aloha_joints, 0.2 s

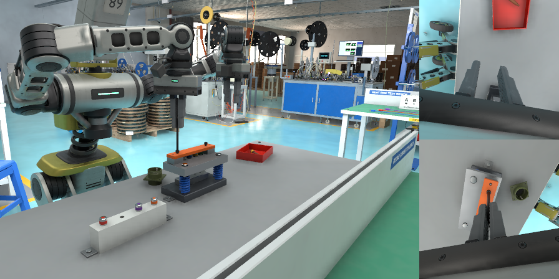R joints 116 13 -96 77 -65 96 -53, 454 -17 991, 0 0 -100, -88 -47 0, 5. L joints 133 64 -106 105 -66 107 -48, 375 310 1021, 0 0 -100, 100 -1 0, 30. Torso joints 285. Base. Camera 1032 -566 1143, -63 74 -24, 75 66 2
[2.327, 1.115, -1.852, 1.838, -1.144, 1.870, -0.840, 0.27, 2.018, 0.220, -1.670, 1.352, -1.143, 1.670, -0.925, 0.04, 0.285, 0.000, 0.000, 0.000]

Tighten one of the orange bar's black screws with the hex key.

[2.327, 1.114, -1.852, 1.836, -1.144, 1.871, -0.841, 0.27, 2.071, 0.209, -1.756, 1.341, -1.075, 1.617, -0.436, 0.00, 0.285, 0.000, 0.000, 0.000]
